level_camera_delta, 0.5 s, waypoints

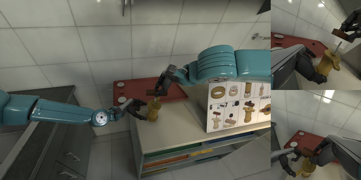R 92 272 314, -41 91 2, 4 0 100, 8, tips 15 30 124, 15 62 125, 6 44 63. L 46 400 313, 90 42 -6, -7 1 -100, 52, tips 15 -1 124, 15 -93 125, 6 -43 74. Base. Head -10 40. Camera 455, 0 64 77, 100 0 0

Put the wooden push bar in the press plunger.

R500504498500500499492t501510497i501490497m500500500 L500500500500500500501t500500500i500500500m500500500
